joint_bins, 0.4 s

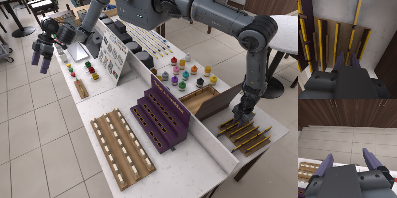R joints 30 20 -37 117 57 -101 -16, 571 -180 406, 65 0 -76, 0 -100 0, 94. L joints -28 88 -78 83 16 5 73, -51 647 39, 0 0 -100, -31 -95 0, 24. Torso joints 674. Base. Camera 690 740 922, -45 -51 -73, -69 72 -6

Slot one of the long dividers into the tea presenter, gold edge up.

128 128 128 128 128 128 128 255 128 128 128 128 128 128 128 0 128 128 128 128
